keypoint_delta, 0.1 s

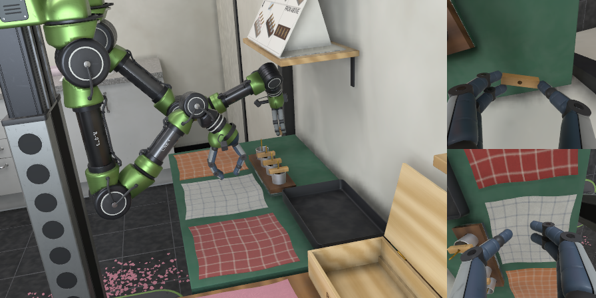R -43 577 1268, 3 100 1, -99 3 -13, 29, tips 0 -24 146, 12 22 147, -12 22 147. L 164 609 1704, 11 99 -2, 16 0 99, 54, tips 0 35 145, 12 -40 147, -12 -31 146. Base. Camera 695, -4 37 93, 100 10 0

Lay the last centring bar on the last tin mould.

R500500500496500500504500501t500499500i500500500m500500500 L490485471506501475486500511t500496499i500507499m500500500 B500500500
